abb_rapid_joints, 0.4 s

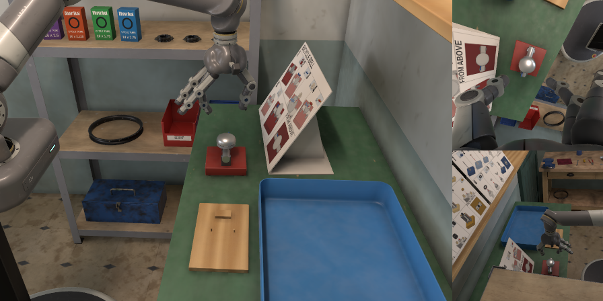R joints -74 57 -77 88 28 96 130, 580 291 1022, 0 0 -100, -97 -24 0, 74, tips 0 -50 176, 30 125 157, 0 48 178, -30 124 157. Torso joints 761. Camera 590 -734 1517, -1 85 -53, 100 1 0
MoveAbsJ [-74.2,57.5,-76.9,88.4,27.7,95.5,129.9], vmax, fine, tool0;
g_MoveTo 74.3;
Set_thumb [0.0,-49.9,175.8];
Set_index [30.3,124.9,156.8];
Set_middle [0.0,47.7,177.9];
Set_ring [-30.3,124.2,156.9];
Set_torso [760.9];

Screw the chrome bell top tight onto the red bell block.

Stop;
